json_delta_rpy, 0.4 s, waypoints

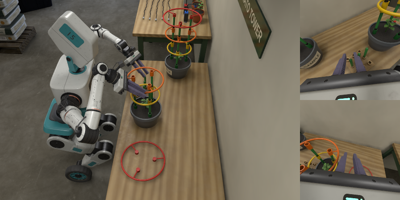R 457 -205 414, 77 4 -64, 5 -100 0, 25. L 452 240 159, 62 -39 -69, -53 -85 0, 30. Base. Camera 507 -1111 1333, -1 68 -73, 100 1 -1

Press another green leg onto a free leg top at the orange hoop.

{"right": {"position": {"x": 32.6, "y": -110.2, "z": 7.0}, "rotation": {"roll": 0.0, "pitch": 0.2, "yaw": -2.9}}, "left": {"position": {"x": 0.0, "y": 0.1, "z": -0.1}}, "base": {"forward": -0.1, "left": 0.0, "turn_left": 0.0}}
